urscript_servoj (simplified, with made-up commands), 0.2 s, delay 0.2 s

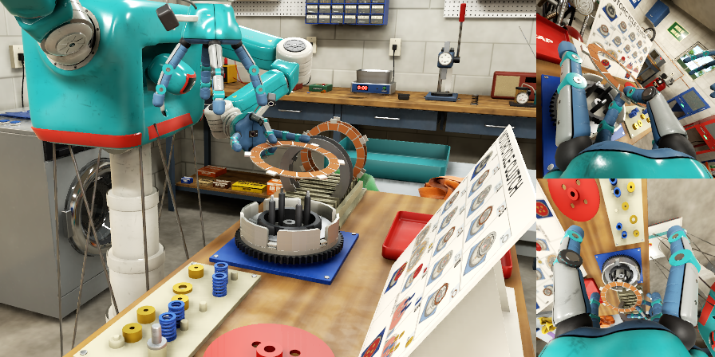R joints 129 93 -122 112 -65 83 93, 382 -405 1150, -1 0 -100, -50 87 0, 126, tips 0 -73 123, 72 0 123, 0 72 123, -72 0 123. L joints 82 12 -103 110 -22 -77 -68, 399 -144 1035, 74 -67 -7, 4 -6 100, 0, tips 0 5 122, 81 0 120, 0 -5 122, -75 0 121. Torso joints 505. Base. Camera 658 -1074 1242, -26 92 -28, 96 28 2
right: servoj([2.2508, 1.6179, -2.1272, 1.9505, -1.1347, 1.4439, 1.6298])
right: rq_move(0)
right: set_thumb([0.000, -0.073, 0.123])
right: set_index([0.072, 0.000, 0.123])
right: set_middle([0.000, 0.072, 0.123])
right: set_ring([-0.072, 0.000, 0.123])
left: servoj([1.4254, 0.2150, -1.7896, 1.9278, -0.3901, -1.3421, -1.1920])
left: rq_move(255)
left: set_thumb([0.000, 0.005, 0.122])
left: set_index([0.081, 0.000, 0.120])
left: set_middle([0.000, -0.005, 0.122])
left: set_ring([-0.075, 0.000, 0.121])
set_torso([0.505])
set_base([0.000, 0.000, 0.0000])

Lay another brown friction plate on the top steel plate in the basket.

right: servoj([2.2440, 1.6168, -2.1306, 1.9540, -1.1384, 1.4341, 1.6307])
left: servoj([1.2803, 0.0105, -1.8557, 1.6664, -0.5049, -1.4648, -1.1358])
left: rq_move(254)
left: set_thumb([0.000, -0.020, 0.100])
left: set_index([0.085, 0.000, 0.117])
left: set_middle([0.000, 0.029, 0.087])
left: set_ring([-0.075, 0.000, 0.122])
set_torso([0.509])
set_base([0.000, 0.000, 0.0001])
